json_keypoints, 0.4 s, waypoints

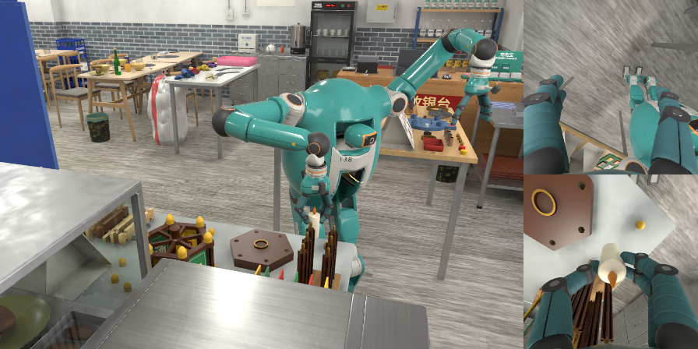R 421 -330 150, -1 1 -100, 0 100 1, 26, tips 0 -22 144, 12 21 146, -12 21 146. L 340 328 370, 0 0 -100, 0 -100 0, 126, tips 0 75 145, 12 -74 147, -12 -74 147. Base. Camera 1369 -887 756, -85 35 -39, 38 93 0
{"right": {"points": [422.1, -330.9, 269.6, 421.3, -352.7, 149.4, 421.3, -307.0, 149.8], "thumb": [0.0, -21.8, 144.3], "index": [11.5, 21.1, 146.2], "middle": [-11.5, 21.0, 146.1]}, "left": {"points": [340.5, 327.8, 489.7, 340.2, 254.9, 369.7, 340.2, 401.0, 369.8], "thumb": [0.0, 75.1, 145.4], "index": [11.5, -74.1, 146.5], "middle": [-11.5, -74.1, 146.5]}, "base": [0.0, 0.0, 0.000]}

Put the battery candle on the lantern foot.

{"right": {"points": [346.4, -444.8, 259.7, 343.6, -457.8, 139.5, 343.6, -426.8, 140.1], "thumb": [0.0, 10.4, 127.7], "index": [11.5, -4.3, 135.7], "middle": [-11.5, -4.4, 135.7]}, "left": {"points": [340.6, 327.9, 490.0, 340.3, 255.0, 369.8, 340.3, 401.1, 370.1]}, "base": [0.0, -0.1, 0.000]}
